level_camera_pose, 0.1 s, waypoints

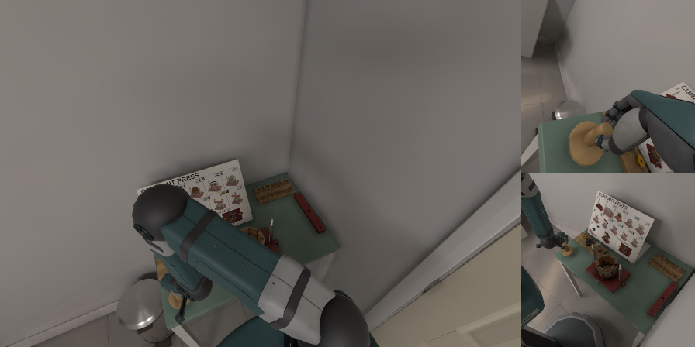R -294 917 307, -8 100 4, -87 -9 48, 21, tips 15 29 124, 21 65 125, 4 66 125. Base. Camera 1014, 0 72 69, 100 0 0
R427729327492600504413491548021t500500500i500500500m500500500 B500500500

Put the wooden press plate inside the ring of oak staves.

R427722327492600504413491549006t500510497i500493498m500497499
